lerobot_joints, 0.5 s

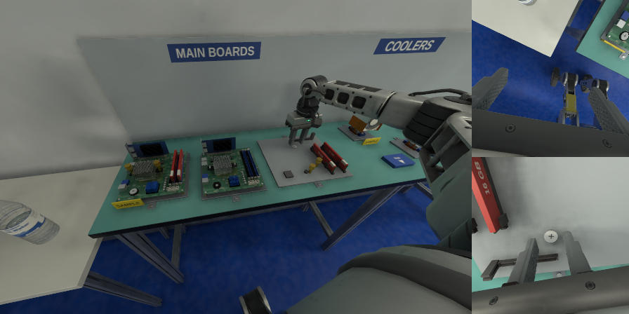R joints 80 64 -84 73 -93 86 17, 486 -453 29, 0 0 -100, 14 99 0, 35. L joints 111 65 -85 101 104 -111 39, 403 330 234, 0 0 -100, 0 -100 0, 110. Torso joints 386. Base. Camera 117 -33 407, 68 -29 -68, -39 -92 0
{"right_j1.pos": 80.5, "right_j2.pos": 63.6, "right_j3.pos": -84.2, "right_j4.pos": 73.1, "right_j5.pos": -93.2, "right_j6.pos": 86.0, "right_j7.pos": 17.2, "right_grip.pos": 31, "left_j1.pos": 110.8, "left_j2.pos": 64.9, "left_j3.pos": -85.2, "left_j4.pos": 101.1, "left_j5.pos": 103.9, "left_j6.pos": -111.3, "left_j7.pos": 39.1, "left_grip.pos": 100, "t1.pos": 385.8, "forward.pos": 0.0, "left.pos": 0.0, "turn_left.pos": 0.0}

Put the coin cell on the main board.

{"right_j1.pos": 79.0, "right_j2.pos": 63.3, "right_j3.pos": -84.5, "right_j4.pos": 72.9, "right_j5.pos": -93.6, "right_j6.pos": 84.2, "right_j7.pos": 17.5, "right_grip.pos": 31, "left_j1.pos": 110.8, "left_j2.pos": 65.0, "left_j3.pos": -85.2, "left_j4.pos": 101.1, "left_j5.pos": 103.9, "left_j6.pos": -111.2, "left_j7.pos": 39.1, "left_grip.pos": 100, "t1.pos": 385.8, "forward.pos": -0.2, "left.pos": 0.0, "turn_left.pos": 0.0}
